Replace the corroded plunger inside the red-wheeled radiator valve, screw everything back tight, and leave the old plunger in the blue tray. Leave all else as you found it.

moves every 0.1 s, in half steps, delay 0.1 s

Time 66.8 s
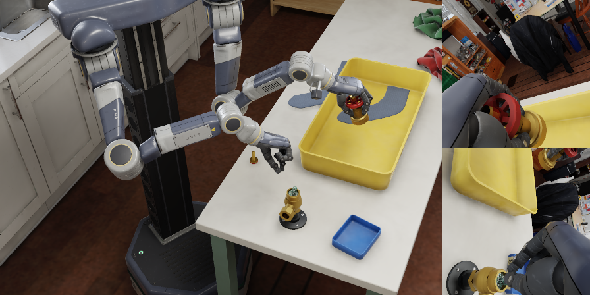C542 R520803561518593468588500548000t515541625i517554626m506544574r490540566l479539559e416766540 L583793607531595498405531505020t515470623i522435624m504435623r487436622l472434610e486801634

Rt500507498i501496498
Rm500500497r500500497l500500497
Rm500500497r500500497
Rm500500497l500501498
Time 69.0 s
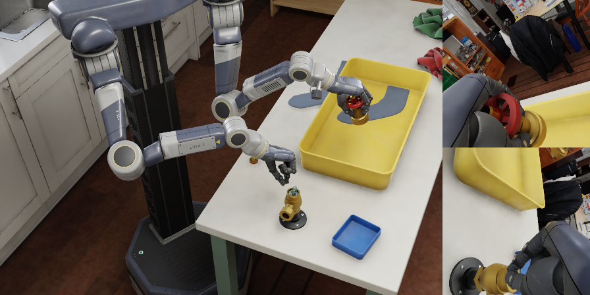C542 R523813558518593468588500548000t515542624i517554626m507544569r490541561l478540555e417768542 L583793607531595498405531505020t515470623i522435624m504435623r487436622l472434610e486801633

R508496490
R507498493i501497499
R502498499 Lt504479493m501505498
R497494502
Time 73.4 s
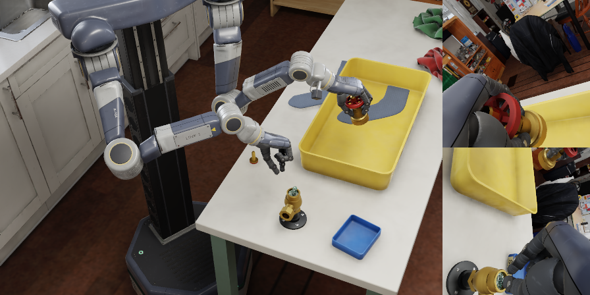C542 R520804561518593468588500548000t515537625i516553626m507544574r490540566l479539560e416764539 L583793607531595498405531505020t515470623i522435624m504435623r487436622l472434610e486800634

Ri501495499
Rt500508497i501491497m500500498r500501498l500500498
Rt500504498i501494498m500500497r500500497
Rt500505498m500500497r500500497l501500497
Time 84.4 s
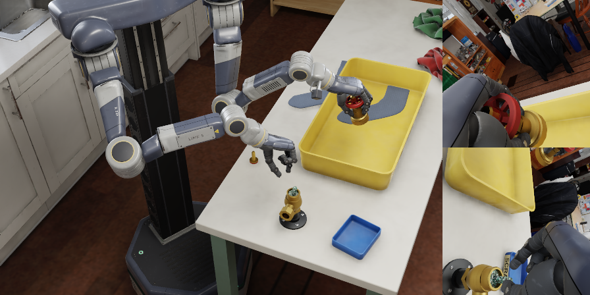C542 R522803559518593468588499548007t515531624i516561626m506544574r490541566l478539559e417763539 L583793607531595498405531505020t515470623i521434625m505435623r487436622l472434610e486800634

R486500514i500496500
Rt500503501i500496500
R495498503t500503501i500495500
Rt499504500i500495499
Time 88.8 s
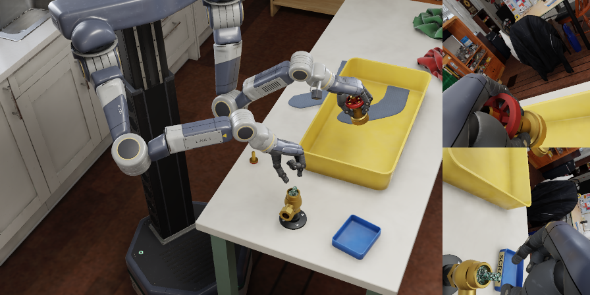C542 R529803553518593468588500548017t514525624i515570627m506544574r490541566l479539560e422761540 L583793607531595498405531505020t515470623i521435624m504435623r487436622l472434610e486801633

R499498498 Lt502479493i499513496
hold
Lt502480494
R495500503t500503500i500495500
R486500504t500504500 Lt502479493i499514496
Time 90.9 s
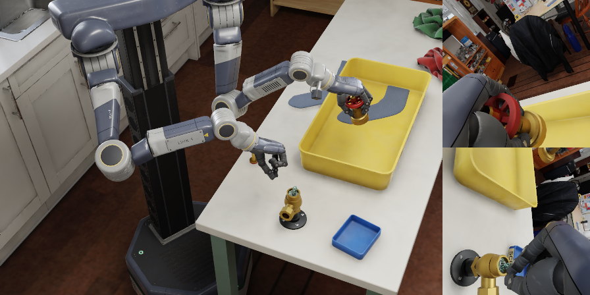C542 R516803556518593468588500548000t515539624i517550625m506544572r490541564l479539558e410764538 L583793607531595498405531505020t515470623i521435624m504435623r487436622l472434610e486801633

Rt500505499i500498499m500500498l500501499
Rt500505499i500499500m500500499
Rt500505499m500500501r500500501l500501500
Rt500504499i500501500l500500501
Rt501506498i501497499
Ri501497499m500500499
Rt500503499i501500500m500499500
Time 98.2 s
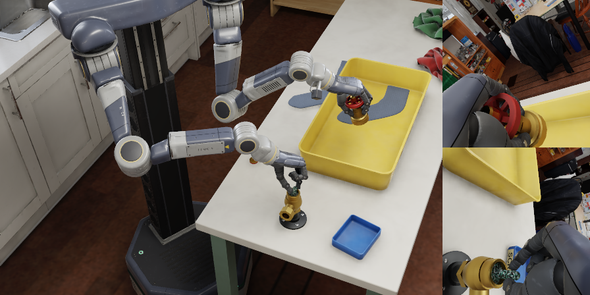C542 R529814552518593468588500548003t515533624i516559626m506543574r490540566l479540559e422765542 L583793607531595498405531505020t516470623i522435624m504435624r487436622l472434610e486801634

Rt500503501i500499500
Rt500499500i500498499
Rt501504499i501494498m500500499r500500499
Rt501507497i502491497m500500497r500500497l500500497
hold
Rt500507498i501491497m500500497r500500497 Lt502479493i498513496m501504498
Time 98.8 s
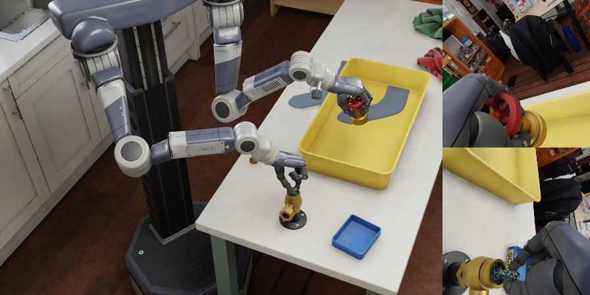C542 R530814552518593468588500548000t515535624i516557625m506544573r491540564l479540558e422765542 L583793607531595498405531505020t516470623i522435624m504435624r487436622l472434610e486801634

Rm500500497r499500497l501501498
Rt500507498i501491497m500500497l501501498
Rt501508498m500500497r500500497l500501498 Lt503477492i500514496
Rt501512496i502487495m500500497r500500497l500500498
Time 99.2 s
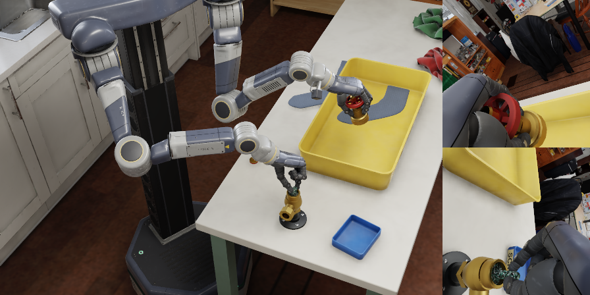C542 R530814552518593468588500548000t515535624i516556625m506544569r490540561l479540555e422765542 L583793607531595498405531505020t515470623i520435624m504435623r487436622l472434610e486801634

Rt501513496i502486495m500500497l500500498
R496496501t502514495i503485494m500500497r500501497l500501498
R496490501m500500497l500501498
R496482501m500500497
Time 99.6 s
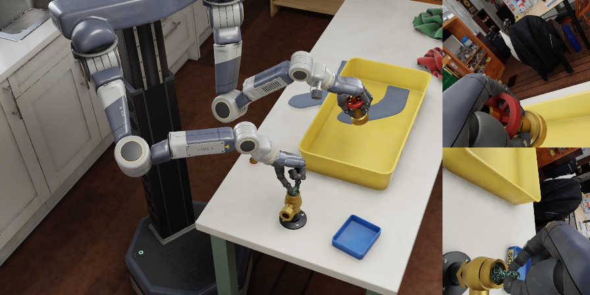C542 R529813552518593468588500548000t515536624i516556625m506544566r490541558l478541552e422765542 L583793607531595498405531505020t516470623i522435624m505435623r487436622l472434610e486801634

R497474502t501515494i502483493m500501498r500501499
R498468501i502484494m500501498
R497470499t500506498i501492497m500501499r499501499 Lt502478493
R498474501t500507498r499501499
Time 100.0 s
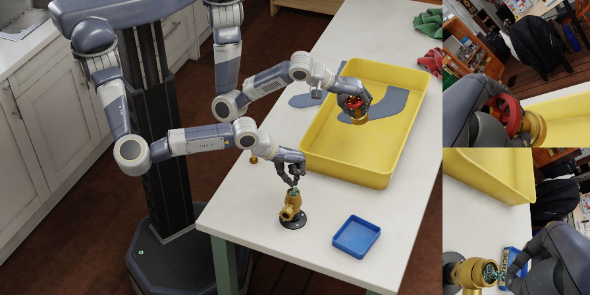C542 R529808552518593468588500548000t516541622i517550624m506545563r490542557l478542551e422763541 L583793607531595498405531505020t516470623i522435624m505435623r487436622l472434610e486801634

R497480502t499498502i499501502m500499512r500498510l501498508
R497488502t499500502 Lt502479493
Ri500500501r500499508
Rt500504501
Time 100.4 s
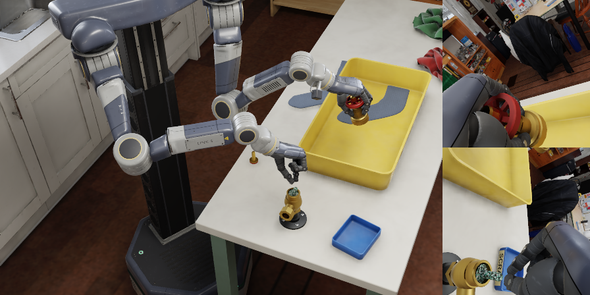C542 R529805552518593468588500548000t515538624i516552626m506544573r490540565l479539558e422761540 L583793607531595498405531505020t515470623i522435624m505435623r487436622l472434610e486801633

Rt500496500i499507500
Rt500487500i498516500
Rt500486499i498516500
hold
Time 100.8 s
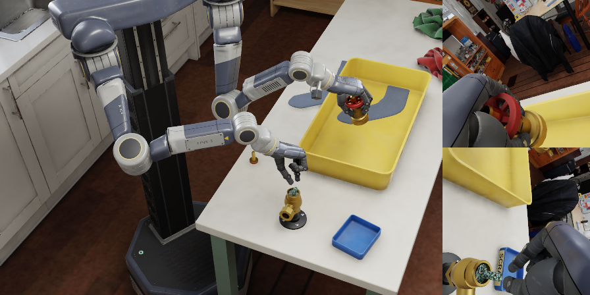C542 R529805552518593468588500548005t515532625i515560627m506544574r490540566l479540559e422761540 L583793607531595498405531505020t515470623i522435624m505435623r487436622l472434610e486801633

Ri500505499
hold
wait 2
R497496502t500501500i500499500
R494490506
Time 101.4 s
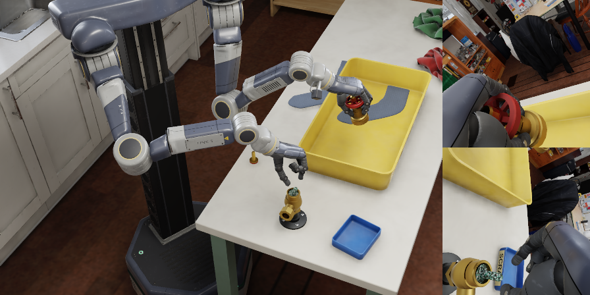C542 R529805552518593468588500548016t515525624i515568625m506544575r490540566l479540559e422761540 L583793607531595498405531505020t515470623i522435624m505435623r487436622l472434610e486801634

R494488509
R494492506
hold
hold
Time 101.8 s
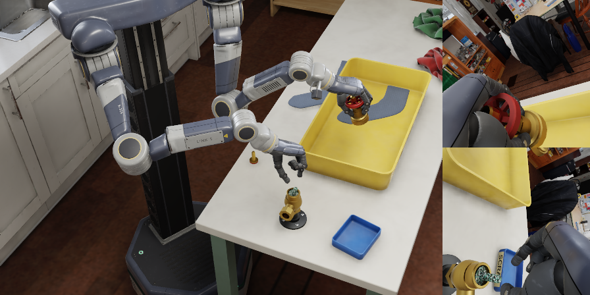C542 R529804553518593468588500548014t515526624i515567625m506544575r490540566l479540559e422761540 L583793607531595498405531505020t515470623i522435624m505435623r487436622l472434610e486801634

R499502498504500502500
R501506497508500504500
R501512494514500507500
R502516492518500509500
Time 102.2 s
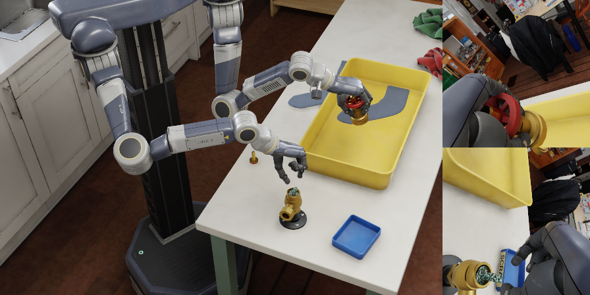C542 R529804552516594470588500548014t515526624i515567625m506544575r490540566l479540559e423761540 L583793607531595498405531505020t515470623i522435624m505435623r487436622l472434610e486801634

R502518492519500511500
R502520492518500509500
R501520494513500506500
R498520497508500504500
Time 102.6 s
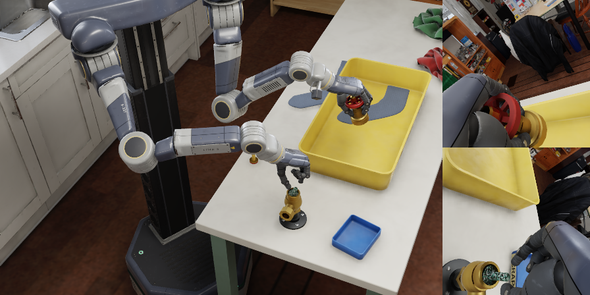C542 R530809551509598484588500548014t515526624i515567625m506544575r490540566l479540559e427762542 L583793607531595498405531505020t515470623i522435624m505435623r487436622l472434610e486801634

R497516499
R498512501
R498506501
hold
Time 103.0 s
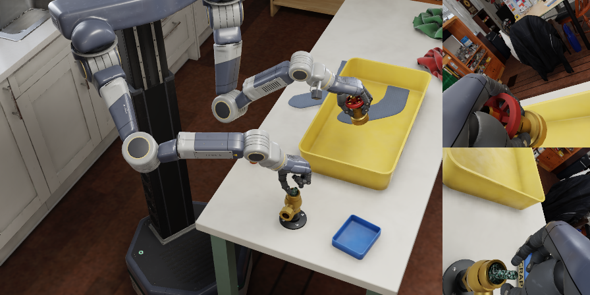C542 R530813550507599488588500548014t515526624i515567625m506544575r490540566l479540559e428763543 L583793607531595498405531505020t515470623i522435624m505435623r487436622l472434610e486801634

hold
Rt500503500i500496500
Rt500504500i500495500
Rt500504500i500495500
Rt500504500i501494500 Lt503479493i498513496
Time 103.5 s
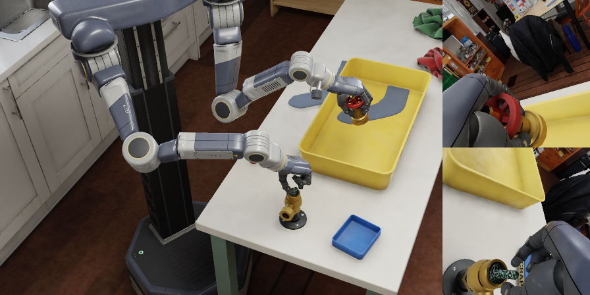C542 R530813550507599488588500548011t515528624i515564626m506544575r490540566l479540559e428763543 L583793607531595498405531505020t515470623i522435624m505435623r487436622l472434610e486801634

Rt500503500i501494500
Rt500503500i501494500
Rt499504500i500494500
Rt500504500i500499499
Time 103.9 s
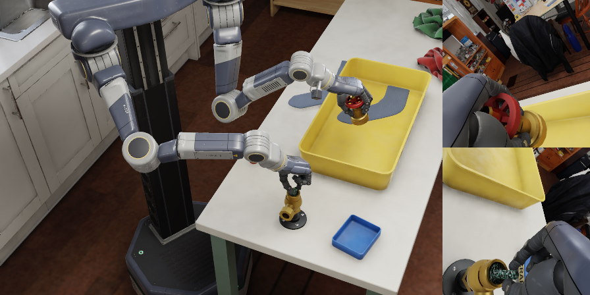C542 R530813550507599488588500548004t515532624i516558626m506544575r490540566l479540559e428763543 L583793607531595498405531505020t516470623i520435624m505435623r487436622l472434610e486801634

Rt500502500i500500499 Lt503478492i500514496
Rt500503499i501493498m500500499
Rt501507498i502488497m500500497r500500497l500500498
Rt501510496i502485495
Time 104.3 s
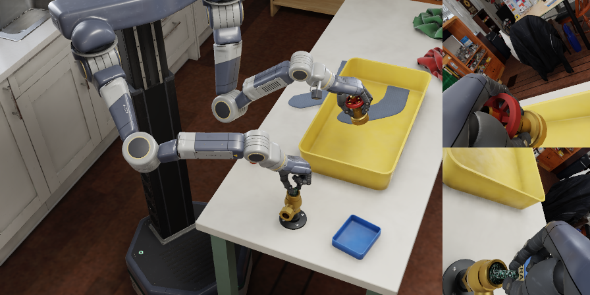C542 R530813550507599488588500548002t515534624i516558626m506544574r490540566l479540559e428763543 L583793607531595498405531505020t516470623i521435624m505435623r487436622l472434610e486801634

Rm500500497r500500497l501500497
Rt501511496m500500497r500500497
Rt501512497i502488496m500500497l501500498
Rm500500497r500500497l500500498
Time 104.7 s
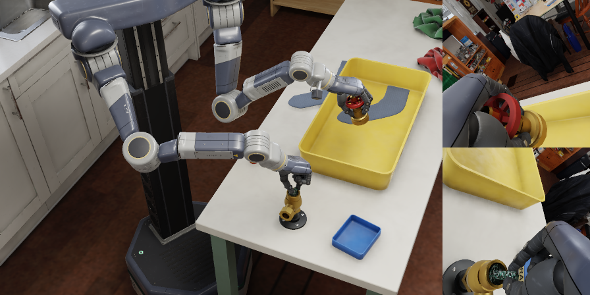C542 R530813550507599488588500548001t515534624i516555625m506544570r490540562l479540556e428763544 L583793607531595498405531505020t516470623i521435624m505435623r487436622l472434610e486801634

Rm500500497l500500498
Ri502487496m500500497r500501497l500500498
hold
Rm500500497r500501497l500501498
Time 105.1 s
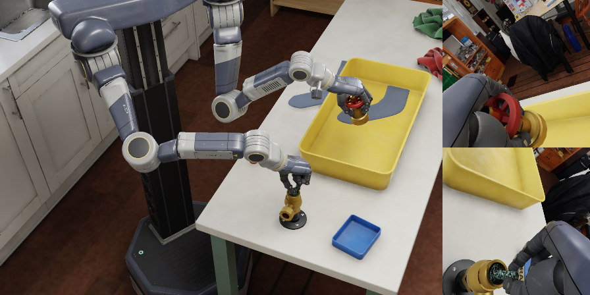C542 R530813550507599488588500548001t515534624i516556626m507544566r490540559l479540554e428763543 L583793607531595498405531505020t516470623i521435624m505435623r487436622l472434610e486801634

R496500501
hold
Rt501509497i502490496m500501499r500501499
Rt500503499i500496499m500501500r500501500 Lt501478493m500505498
Rt500499500i500501500m500500501r500500501
Rt500498500i500502500
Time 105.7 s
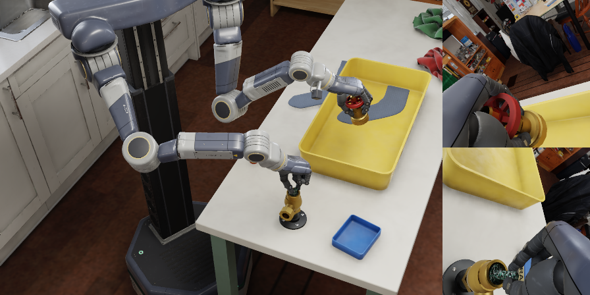C542 R530813550507599488588500548002t515534624i516556626m507545564r490542557l479541552e428763543 L583793607531595498405531505020t516470623i521435624m504435623r487436622l472434610e486801634

Rt500497500i500503500
Rt500496500i499503500 Lt502479493i499513497m500504498
Rt500495500i499508499m500499503r500500502l500498502
Rt500498500m500499505r500500504l500499505
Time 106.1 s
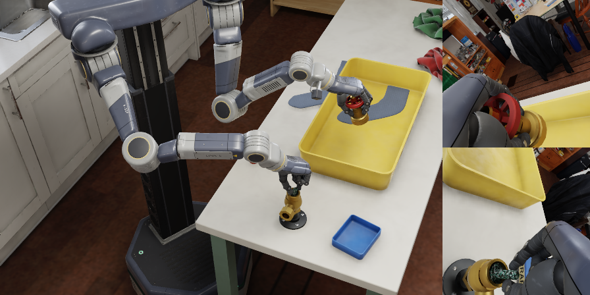C542 R530813550507599488588500548007t515530624i515560626m507545565r490541558l479541552e428763543 L583793607531595498405531505020t515470623i521435624m504435623r487436622l472434610e486801633

Ri499504499m500501504r500499503
Ri500501500m500501504l501500503
Ri500499500m500500502r500500502l501499502
Rm499500502r500500502l500500502
R497498499t500504500i500496500m499499503r500500505l500500503
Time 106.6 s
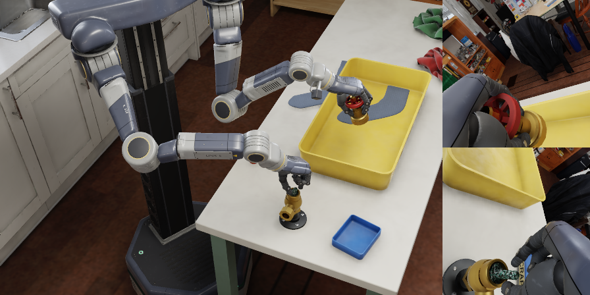C542 R530813550507599488588500548011t515529624i515565625m507544571r490540562l479539557e428763543 L583793607531595498405531505020t515470623i521435624m504435623r487436622l472434610e486801633

Rt500505500i500495500
Ri500495500
Rt500504500i501494500m500500501 Lt502480494i499512497
Rt500504500i501494500
